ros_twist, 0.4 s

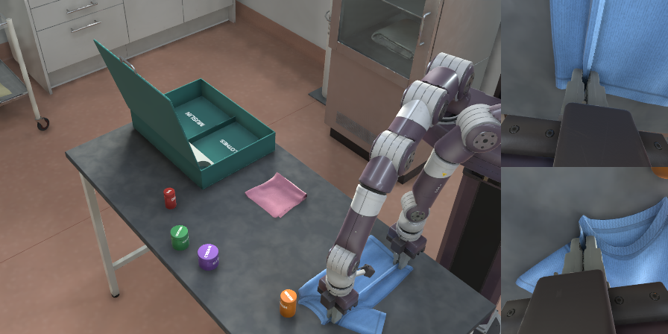R 561 -166 14, 0 0 -100, -21 -98 0, 6. L 297 -117 14, 0 0 -100, -21 -98 0, 8. Base. Camera 1388 226 1317, -58 -47 -66, -63 78 0

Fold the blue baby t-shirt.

right_twist: {linear: {x: -0.002, y: -0.005, z: 0.010}, angular: {x: 0.00, y: 0.00, z: 0.00}}
right_gripper: {position: 0.008}
left_twist: {linear: {x: -0.002, y: -0.005, z: 0.012}, angular: {x: 0.00, y: 0.00, z: 0.00}}
left_gripper: {position: 0.008}
cmd_vel: {linear: {x: 0.000, y: 0.000}, angular: {z: 0.000}}
